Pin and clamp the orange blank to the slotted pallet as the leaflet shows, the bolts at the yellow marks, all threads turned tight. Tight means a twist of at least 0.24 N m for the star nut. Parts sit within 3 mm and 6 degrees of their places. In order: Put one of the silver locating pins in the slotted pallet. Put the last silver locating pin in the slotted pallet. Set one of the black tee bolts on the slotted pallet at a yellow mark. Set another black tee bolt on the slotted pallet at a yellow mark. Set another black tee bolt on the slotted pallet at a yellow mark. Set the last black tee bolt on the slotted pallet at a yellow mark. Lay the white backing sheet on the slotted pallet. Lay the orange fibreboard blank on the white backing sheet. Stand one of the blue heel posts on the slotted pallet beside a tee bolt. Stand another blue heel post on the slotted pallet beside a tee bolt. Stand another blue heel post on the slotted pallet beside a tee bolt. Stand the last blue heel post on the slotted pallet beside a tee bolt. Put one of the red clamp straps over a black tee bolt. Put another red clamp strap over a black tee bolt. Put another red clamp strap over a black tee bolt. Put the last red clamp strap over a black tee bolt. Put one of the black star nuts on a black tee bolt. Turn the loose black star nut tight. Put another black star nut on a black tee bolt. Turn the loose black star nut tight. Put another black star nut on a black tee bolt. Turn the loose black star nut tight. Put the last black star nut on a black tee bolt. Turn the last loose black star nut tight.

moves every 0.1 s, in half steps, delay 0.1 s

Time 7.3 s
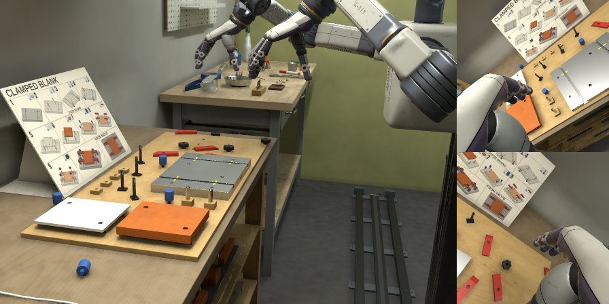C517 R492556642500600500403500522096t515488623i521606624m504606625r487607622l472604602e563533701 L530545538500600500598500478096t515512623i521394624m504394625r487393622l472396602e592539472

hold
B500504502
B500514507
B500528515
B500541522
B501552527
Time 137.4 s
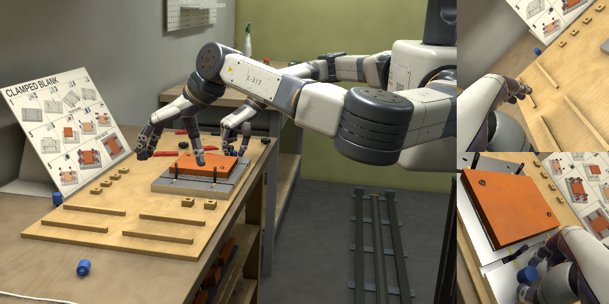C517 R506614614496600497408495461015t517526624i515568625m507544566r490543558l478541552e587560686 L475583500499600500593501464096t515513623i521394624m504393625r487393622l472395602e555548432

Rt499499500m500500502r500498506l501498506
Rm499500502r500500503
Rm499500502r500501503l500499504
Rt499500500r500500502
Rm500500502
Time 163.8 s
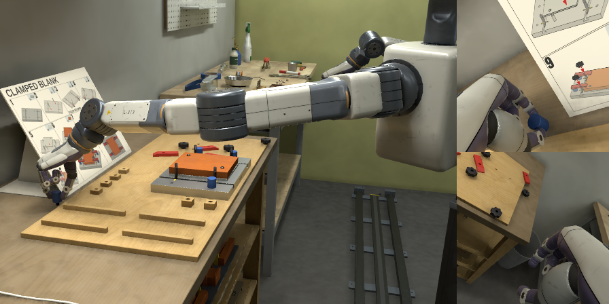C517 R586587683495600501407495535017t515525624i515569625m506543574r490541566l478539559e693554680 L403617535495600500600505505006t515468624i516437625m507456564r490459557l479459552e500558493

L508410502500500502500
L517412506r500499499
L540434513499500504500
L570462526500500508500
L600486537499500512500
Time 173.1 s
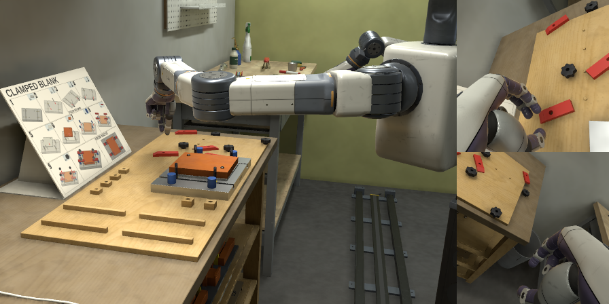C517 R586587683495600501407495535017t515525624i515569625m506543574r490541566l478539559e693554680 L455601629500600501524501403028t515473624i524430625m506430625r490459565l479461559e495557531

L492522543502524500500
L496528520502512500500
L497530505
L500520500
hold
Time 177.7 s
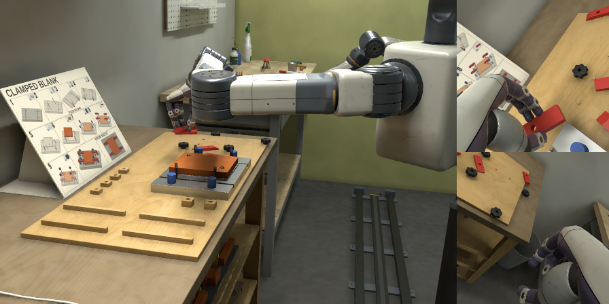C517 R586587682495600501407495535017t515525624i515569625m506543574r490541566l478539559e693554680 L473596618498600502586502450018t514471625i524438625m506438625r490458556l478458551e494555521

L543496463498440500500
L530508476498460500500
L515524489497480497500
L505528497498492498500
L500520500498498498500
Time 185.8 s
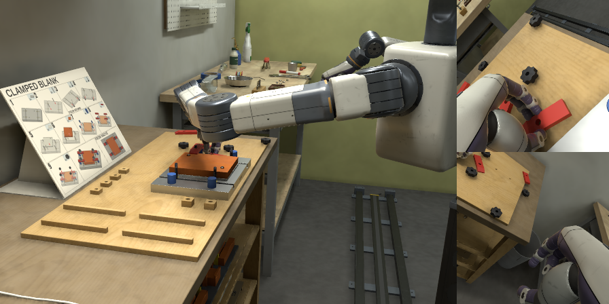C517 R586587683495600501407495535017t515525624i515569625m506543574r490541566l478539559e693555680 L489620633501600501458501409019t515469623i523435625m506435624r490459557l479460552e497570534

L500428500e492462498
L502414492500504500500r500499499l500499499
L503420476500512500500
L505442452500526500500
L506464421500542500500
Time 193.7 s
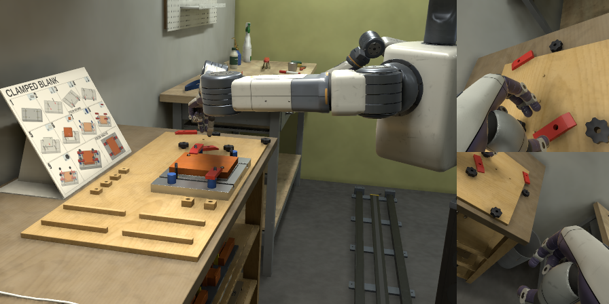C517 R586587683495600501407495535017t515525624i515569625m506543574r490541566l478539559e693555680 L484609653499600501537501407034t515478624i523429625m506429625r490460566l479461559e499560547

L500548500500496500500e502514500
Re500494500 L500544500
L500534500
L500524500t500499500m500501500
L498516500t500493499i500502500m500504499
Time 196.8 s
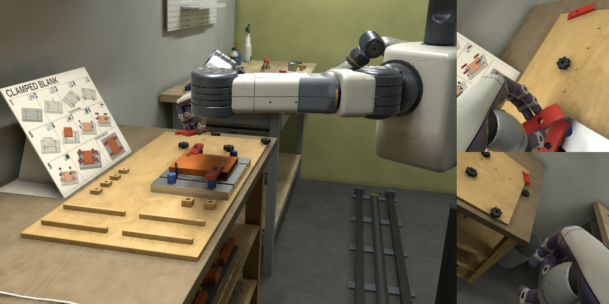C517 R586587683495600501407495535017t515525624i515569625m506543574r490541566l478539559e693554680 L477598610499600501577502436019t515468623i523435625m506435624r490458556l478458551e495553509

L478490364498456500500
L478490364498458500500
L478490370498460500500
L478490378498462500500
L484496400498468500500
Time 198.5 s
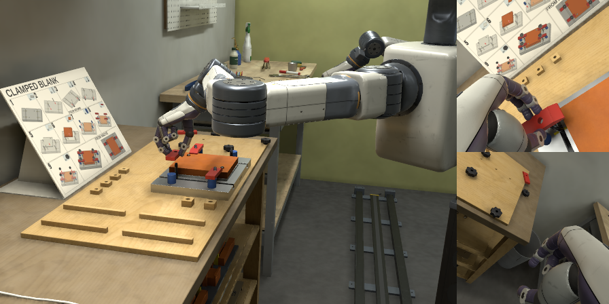C517 R586587683495600501407495535017t515525624i515569625m506543574r490541566l478539559e693554680 L469602566498600501598502479019t515468623i523435625m506435624r490458556l478458551e507553477

L502524498
L502520500502502500500
L500516500502500500500
hold
hold
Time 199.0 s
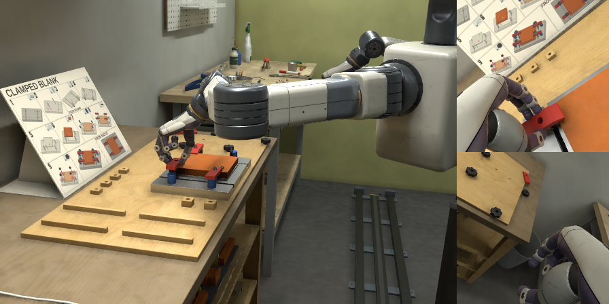C517 R586587683495600501407495535017t515525624i515569625m506543574r490541566l478539559e693554680 L469606566497600503597504478019t515468623i523435625m506435624r490458556l478458551e508553476

hold
L500506500
L500512500
L500516500
L500514500t502484495i499508498m499509497r500499500
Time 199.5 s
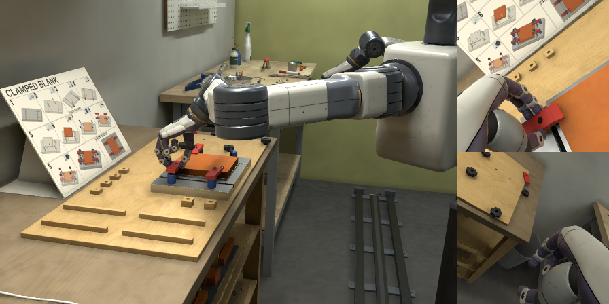C517 R586587683495600501407495535017t515525624i515569625m506543574r490541566l478539559e693554680 L469609565497600503597504478019t515468623i523435625m506435624r490458556l478458551e508554476

L500510500t500495499i500503499m500503499
Lt500501500i500499500m500499500r500501500
Lt500503500i500497500m500497500r500501500
Lt500503500i500496500m500496500
hold
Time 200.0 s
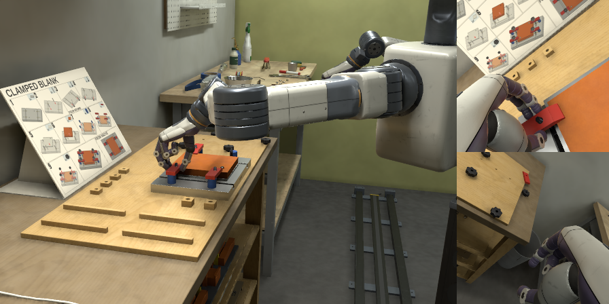C517 R586587683495600501407495535017t515525624i515569625m506543574r490541566l478539559e693554680 L469610565497600503597504478024t515472623i523432625m506432624r490459556l478458551e508554476

Lt500503500i500499500m500499500r500500501l500501501
Lt500504500m500499500r500501502
Lt500504501m500499501r500501506l501502505
Li500499501r500501504l501501504
Lr500500503l501502504
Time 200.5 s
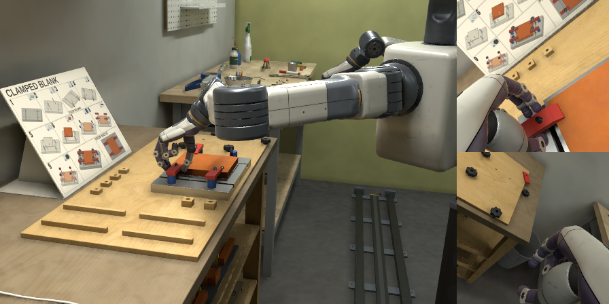C517 R586587683495600501407495535017t515525624i515569625m506543574r490541566l478539559e693554680 L469610566497600503597504478031t515476624i523430625m506430625r490460561l479460555e508554476

Lr500500502l500500504
Lr500500502l500500504
Lr500500502
L500494500r500500502
L500482500r500500502
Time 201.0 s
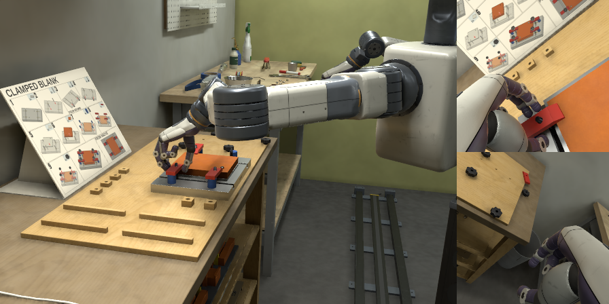C517 R586587683495600501407495535017t515525624i515569625m506543574r490541566l478539559e693554680 L469609565497600503597504478032t515477624i523430626m506430625r490460564l478461559e508554476

L500462500r500500502
L500440500
L500422500
L500412500
L500422500
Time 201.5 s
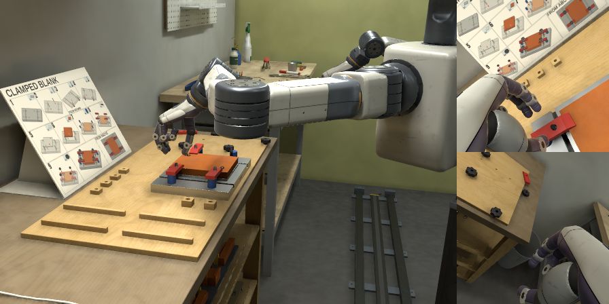C517 R586587683495600501407495535017t515525624i515569625m506543574r490541566l478539559e693554680 L469594565497600503597504478032t515477624i523430626m506430625r490460566l478461559e508552476

Re500500502 L500444500e497484505
L500470500
hold
L500498500
hold
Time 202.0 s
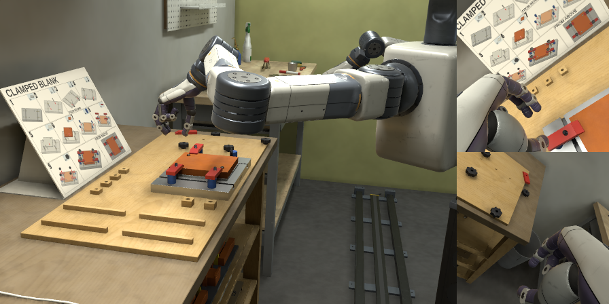C517 R586587683495600501407495535017t515525624i515569625m506543574r490541566l478539559e693554680 L469586565497600503597504478032t515477624i523430626m506430625r490460566l478461559e508550476

hold
B500500502
B500500509
B500500518
B500500528
B500500538
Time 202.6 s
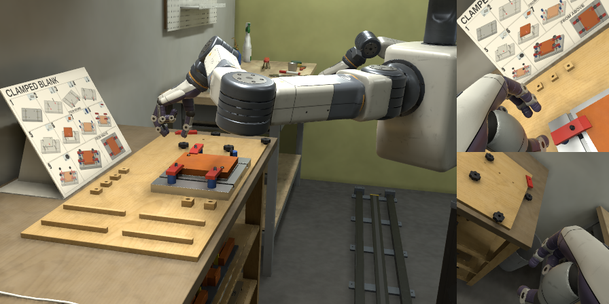C517 R580587680495600500405495531017t515525624i515569625m506543574r490541566l478539559e686554683 L469586557497600502598504483032t515477624i523430626m506430625r490460566l478461559e512550470

B500500547
B500500554
B500500562
B500500568
B500501573
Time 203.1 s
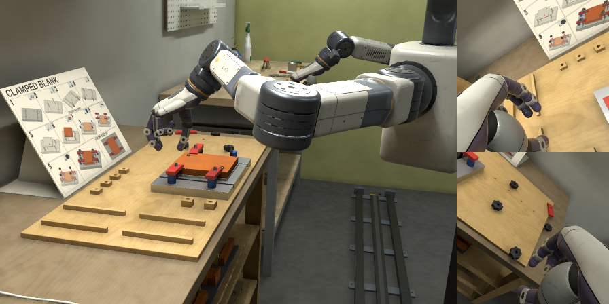C517 R553587666495600499401495510017t515525624i515569625m506543574r490541566l478539559e657554691 L471586523496600502600504504032t515477624i523430626m506430625r490460566l478461559e531550447

B500501576
B500500578
B500500580
B500500582
B500500581
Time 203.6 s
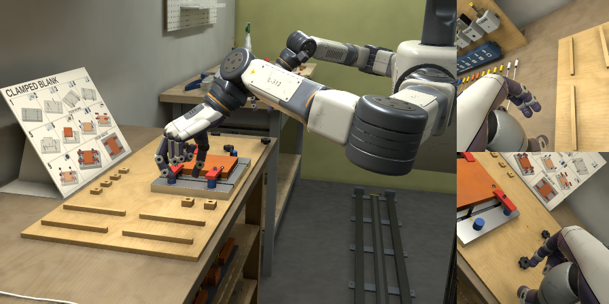C517 R522587638496600498402495480017t515525624i515569625m506543574r490541566l478539559e614554692 L486586476496600501594504533032t515477624i523430626m506430625r490460566l478461559e566550421

B500500578
B500500574
B500500571
B500500564
B500500557
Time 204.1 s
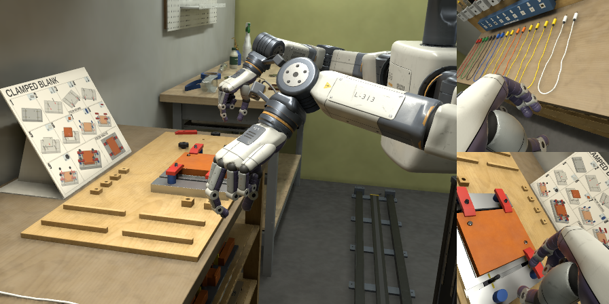C517 R501587602497600497412496452017t515525624i515569625m506543574r490541566l478539559e576554682 L513586437496600500581504559032t515477624i523430626m506430625r490460566l478461559e603550408

B500500550
B500500542
B500501533
B500500524
B500500514
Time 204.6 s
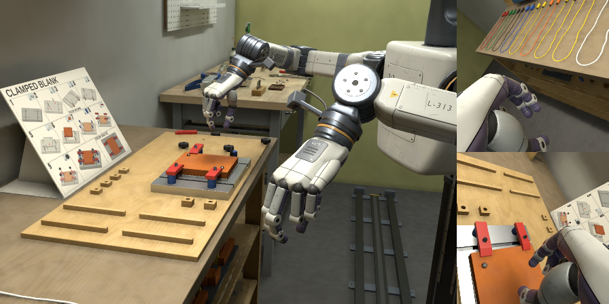C517 R496587585497600496419495442017t515525624i515569625m506543574r490541566l478539559e557554672 L529586423496600499573504569032t515477624i523430626m506430625r490460566l478461559e624550405

hold
hold
hold
hold
hold
Rm500500501
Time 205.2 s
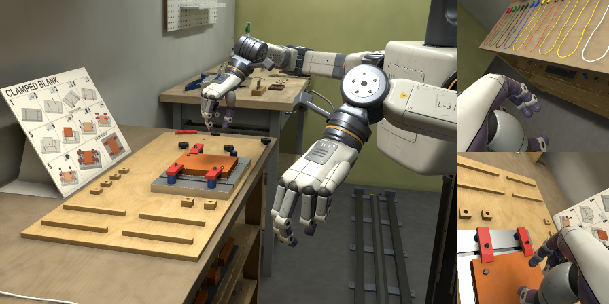C517 R495587584497600496419495441017t515525624i515569625m506543574r490541566l478539559e556554672 L530586422496600499572504569032t515477624i523430626m506430625r490460566l478461559e625550405

Rt500494501i500507502m500500507
Rt500482502i500520502m499508528
Rt500471500i503528500m498535546
Rt500469497i506525498m498559542
Ri506518497m501554524
Ri506510498m502530505
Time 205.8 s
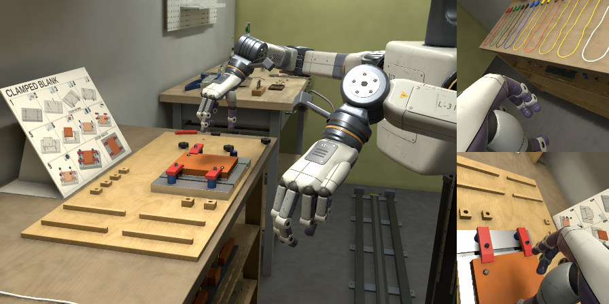C517 R495587584497600496419495441082t515495624i519599626m504585624r490541566l478539559e556554672 L530586422496600499572504569032t515477624i523430626m506430625r490460566l478461559e625550405

Rm502512500
hold
hold
hold
R497502512500506500500t500510502i500494501m500494500
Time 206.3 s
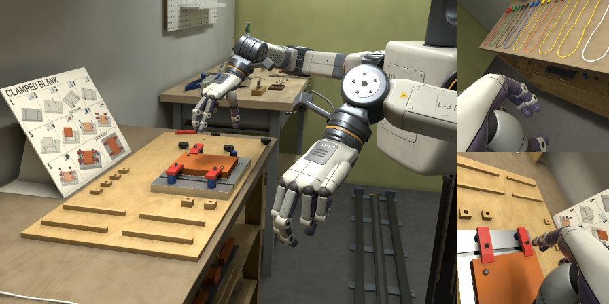C517 R495587584497600496419495441096t515488623i524605625m506606626r490541566l478539559e556554672 L530586422496600499572504569032t515477624i523430626m506430625r490460566l478461559e625550405

R492504525500512500500t500518502i500488501m500488500
R487506550500524498500t500517501
R479508575500536498500t500513500m500489500
R473512601498550498500t500512500i500494499m500489500
R467514620498558498500t500516500i500491499m500488499
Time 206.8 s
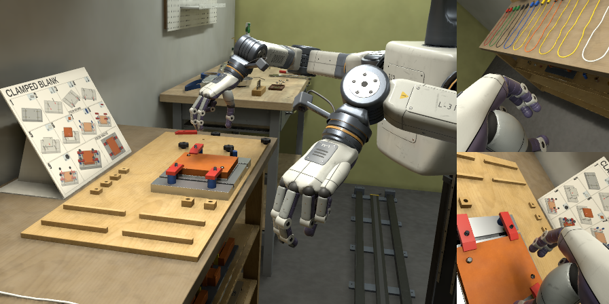C517 R491589598497600497407496463067t515509624i524591626m506590626r490541566l478539559e563554676 L530586422496600499572504569032t515477624i523430626m506430625r490460566l478461559e625550405

R464514629500562498500i500490500m500488500
R464516629500562498500t500505500i500489500m500488500
R464516631500564498500t500502500i500488500m500489500
R464516629500564498500t500501500i500490500m500495500
R463516629500564498500t500502500m500496500
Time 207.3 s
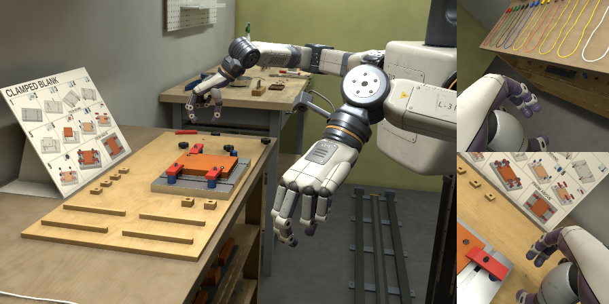C517 R483593631498600497402498517038t515520624i524574625m506573625r490541566l478539559e573553680 L530586422496600499572504569032t515477624i523430626m506430625r490460566l478461559e625550405

R462516631500564498500t500503499m500498499
R462516631501564496500t501513497i499494499m500492498r500500498l501501498
R464516631501564496500t500504499i500497499m500498499r500499500l501500500
R463516629501564496500t500498501i500501500m500501501r500500501
R463516629502564498500e462504485
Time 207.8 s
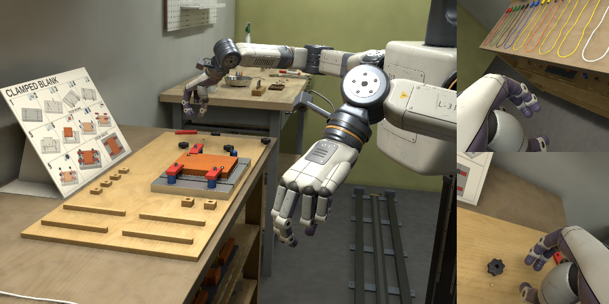C517 R474597665499600497426501568027t515527623i523569625m506569624r490540565l479539559e571554679 L530586422496600499572504569032t515477624i523430626m506430625r490460566l478461559e625550405

R463516629502564498500t500495501r500500501l500500501e453504479
R463516629502564498500e445508471
R465516617500558498500e438512465
R469516602500550498500e435508461
R477520575502538498500
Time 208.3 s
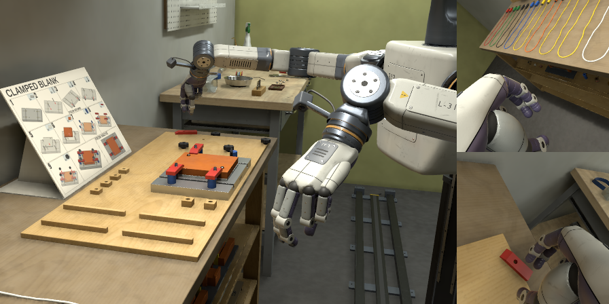C517 R466601696500600497470503595034t515522624i524572625m506571625r490540566l479539560e557556672 L530586422496600499572504569032t515477624i523430626m506430625r490460566l478461559e625550405

R485526548502526498500
R493532521
R496530507
R498520500
R498508498500500500500
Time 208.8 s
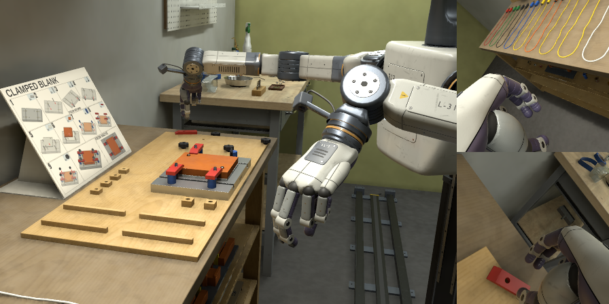C517 R464607703500600498481502598034t515522624i524572625m506571625r490540566l479539560e552558668 L530586422496600499572504569032t515477624i523430626m506430625r490460566l478461559e625550405

hold
hold
hold
R500508500
R500518500
R500532500
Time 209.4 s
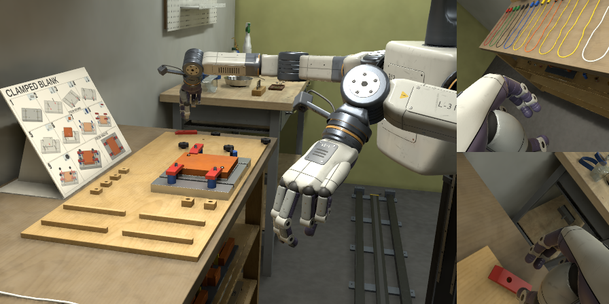C517 R464609703501600498481502598034t515522624i524572625m506571625r490540566l479539560e552558668 L530586422496600499572504569032t515477624i523430626m506430625r490460566l478461559e625550405

R498542498
R500546498500502500500
R500544500
R500534500
R500524498t500501500
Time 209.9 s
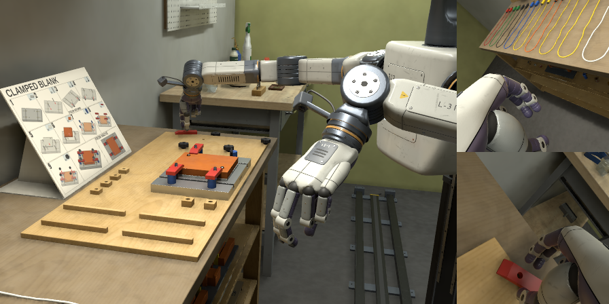C517 R464619702501600498482502598034t515522624i524572625m506571625r490540566l479539560e551562667 L530586422496600499572504569032t515477624i523430626m506430625r490460566l478461559e625550405

R500514498t501507499i500497499m500496499r500500499l500500499
Rt500502500i500497500m500498500l500501500
Rt501509498i500496499m500496498l500500499
Rt501517496i499492499m500493498r500500497l500500498
Rm500492497l501500497
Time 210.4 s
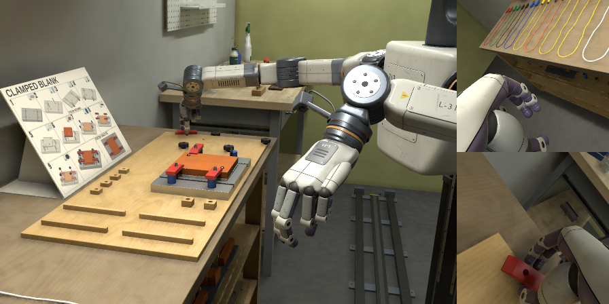C517 R464621702500600498482502598026t515527623i524568625m506568624r490540565l479539559e551563667 L530586422496600499572504569032t515477624i523430626m506430625r490460566l478461559e625550405

Rt502518494i499491498m500491497r500500497
Rt502518494i499491497r500500497l501501497
Rt502520494i499489497m499489497r500500497
Rr500500497l500500498
Rt502520493i499489497r500500497l500500498
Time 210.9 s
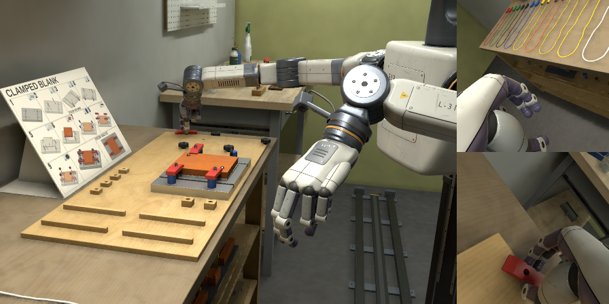C517 R464621702500600498482502598019t516532623i523566625m506566624r490540560l479540554e551563667 L530586422496600499572504569032t515477624i523430626m506430625r490460566l478461559e625550405

Rm500489496l500500498
hold
Rr500501498l500501498
R500500500
R500488500
R500470500r499501499l500501499
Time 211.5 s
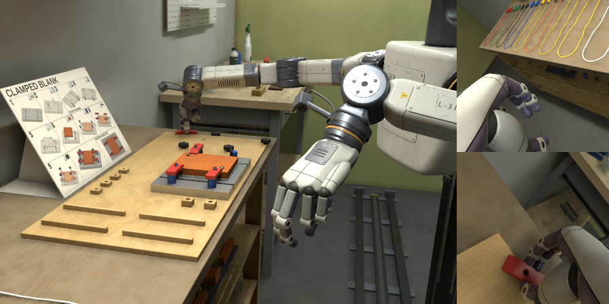C517 R464621702501600498482502598019t516532623i524566625m506565625r491541557l478541551e551562667 L530586422496600499572504569032t515477624i523430626m506430625r490460566l478461559e625550405

R500440500
R501416496500498500500
R508416483500494500500r500502499e517468516
R517432463500486500500
R530458433500476500500
